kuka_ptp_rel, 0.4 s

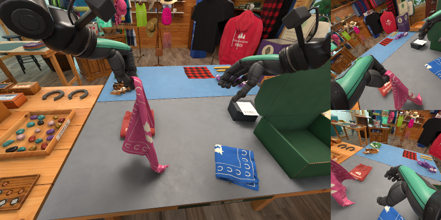R joints 138 84 -115 120 99 -54 44, 479 -234 315, 3 49 -87, 100 2 4, 66, tips 15 6 124, 21 87 125, 4 87 126, -13 87 121, -28 90 109. L joints 147 48 -121 117 98 -40 52, 481 40 345, 5 -30 -95, -91 38 -16, 0, tips 12 -40 124, 17 -49 125, 3 -47 125, -12 -47 122, -28 -49 109. Torso joints 252. Base. Head -6 31. Camera 141 -9 517, 78 -8 -62, -10 -100 1

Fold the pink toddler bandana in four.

R: PTP_REL {A1 -4.50, A2 4.25, A3 -2.31, A4 -3.98, A5 16.07, A6 5.12, A7 -17.75}
R: GRIP(66.0)
L: PTP_REL {A1 1.56, A2 -2.15, A3 3.67, A4 -1.03, A5 -2.63, A6 -5.92, A7 3.02}
